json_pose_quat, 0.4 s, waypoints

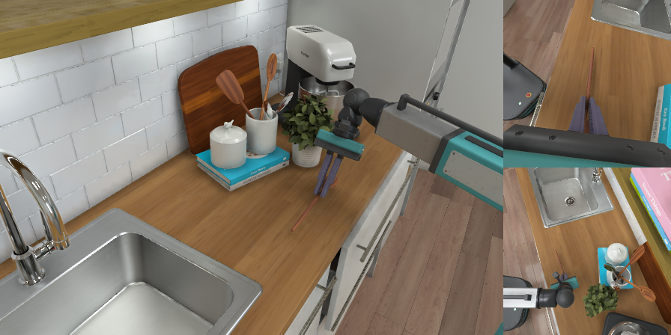R 664 210 44, -17 46 -87, 88 47 8, 10. Camera 7 829 692, 72 -43 -55, -49 -87 3
{"arm": {"position": [0.664, 0.210, 0.044], "rotation": [0.196, -0.488, -0.835, -0.162], "gripper": 0.010}}

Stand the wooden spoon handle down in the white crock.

{"arm": {"position": [0.685, 0.246, 0.163], "rotation": [0.019, -0.358, -0.897, -0.259], "gripper": 0.000}}
